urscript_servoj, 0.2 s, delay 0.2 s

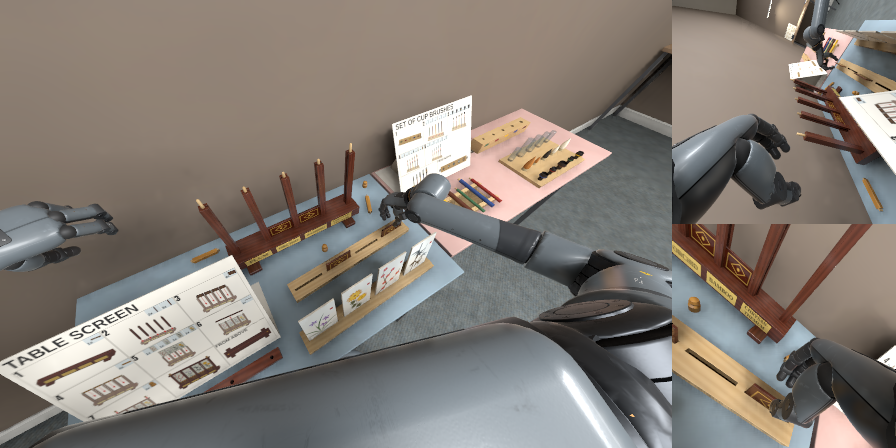R joints 14 63 -40 106 48 -47 19, 532 -296 90, -11 -5 -99, 92 38 -12, 27, tips 16 25 124, 25 68 125, 6 68 124, -13 40 66. L joints -49 61 50 128 -70 49 107, 398 353 399, 56 10 -82, -49 84 -23, 44, tips 16 -16 123, 26 -77 125, 6 -77 125, -13 -41 67. Torso joints 758. Base. Head -12 55. Camera 121 -15 721, 56 -12 -82, -21 -98 0
servoj([0.2407, 1.1009, -0.6895, 1.8473, 0.8379, -0.8182, 0.3282]) # right
rq_move(183) # right
set_thumb([0.016, 0.025, 0.124]) # right
set_index([0.025, 0.068, 0.125]) # right
set_middle([0.006, 0.068, 0.124]) # right
set_ring([-0.013, 0.040, 0.066]) # right
servoj([-0.8554, 1.0581, 0.8753, 2.2419, -1.2141, 0.8554, 1.8593]) # left
rq_move(137) # left
set_thumb([0.016, -0.016, 0.123]) # left
set_index([0.026, -0.077, 0.125]) # left
set_middle([0.006, -0.077, 0.125]) # left
set_ring([-0.013, -0.041, 0.067]) # left
set_torso([0.758])
set_base([0.000, 0.000, 0.0000])
set_head([-0.2082, 0.9603])

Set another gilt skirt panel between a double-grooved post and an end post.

servoj([0.2280, 1.0492, -0.7231, 1.7722, 0.7914, -0.7690, 0.3086]) # right
rq_move(211) # right
set_thumb([0.016, 0.031, 0.124]) # right
set_index([0.025, 0.063, 0.125]) # right
set_middle([0.006, 0.064, 0.124]) # right
rq_move(136) # left
set_thumb([0.016, -0.017, 0.123]) # left
set_index([0.027, -0.077, 0.125]) # left
set_ring([-0.013, -0.040, 0.067]) # left
